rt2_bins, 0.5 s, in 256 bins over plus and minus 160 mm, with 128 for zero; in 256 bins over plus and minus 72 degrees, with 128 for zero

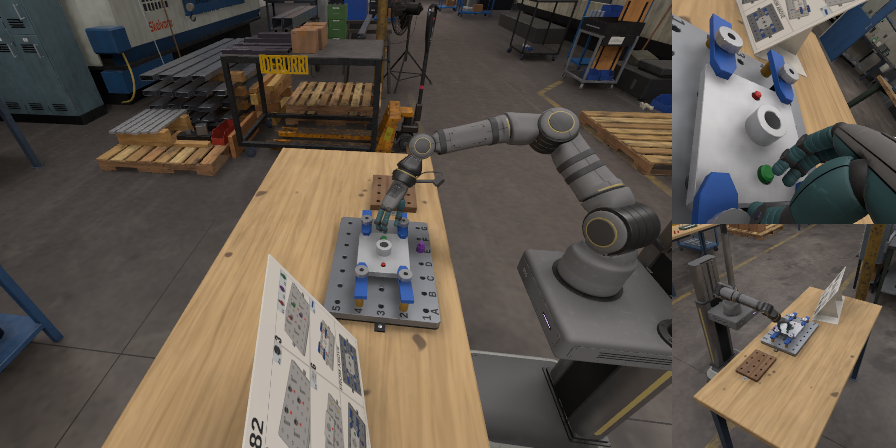R 549 -74 85, 0 0 -100, 65 76 0, 31, tips 19 22 103, 20 65 105, 6 66 105. Base. Camera 598 640 633, 11 -78 -61, -99 -13 -1

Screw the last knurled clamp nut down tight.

0 109 125 128 128 128 128 115 125 120 128 128 128 128 128 128 128 128 128 128
